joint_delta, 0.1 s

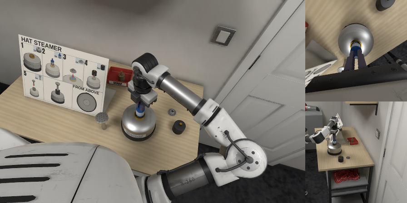R joints 53 112 -68 124 -60 94 -86, 576 96 977, 0 0 -100, -30 -96 0, 10. Torso joints 529. Base. Camera 223 -55 1548, 57 17 -81, 44 -89 12

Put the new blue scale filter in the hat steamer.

R499493486511487489504490 B500500500
